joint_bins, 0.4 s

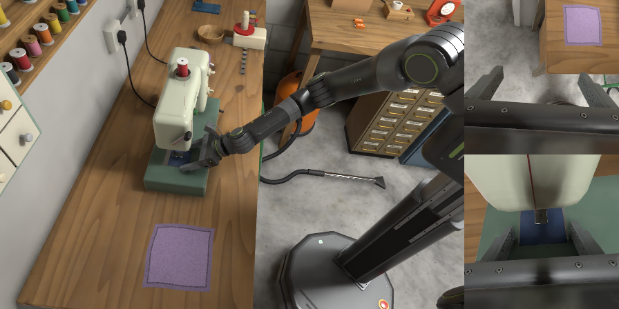R joints -13 39 80 -16 -34 -106, 406 -635 85, 58 -58 -57, -71 -71 0, 81. L joints 36 -16 89 15 -99 154, 590 -34 295, 26 -50 -82, -75 -64 15, 110. Torso joints 869. Camera 733 -125 891, -45 -42 -79, -77 64 10

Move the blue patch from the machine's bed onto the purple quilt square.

129 128 126 127 130 128 178 128 128 127 128 128 128 255 128
